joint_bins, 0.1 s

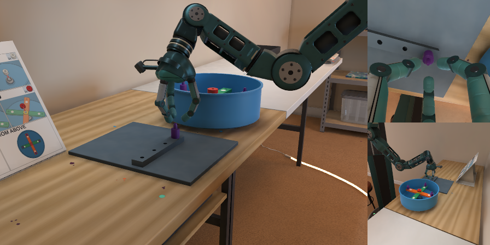R joints -61 36 86 35 -99 131, 272 468 84, 0 -1 -100, 54 -84 0, 29, tips 0 -23 152, 20 12 152, -20 11 152. Torso joints 624. Base. Camera -634 684 370, 92 -24 -31, -25 -97 1

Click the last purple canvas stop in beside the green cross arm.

128 126 124 127 133 124 51 128 128 128 128 128 128 128 128 128 128 128 128 128
